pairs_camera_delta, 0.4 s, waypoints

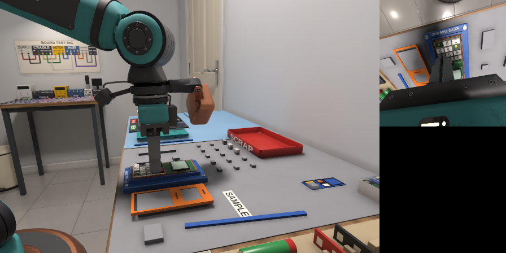R -67 74 430, 2 97 24, -23 -22 95, 5. Camera 211, -2 -97 -24

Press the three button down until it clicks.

position x=+2 y=-6 z=+0 rotation rx=+0.0 ry=-0.3 rz=+0.2 grip=+3
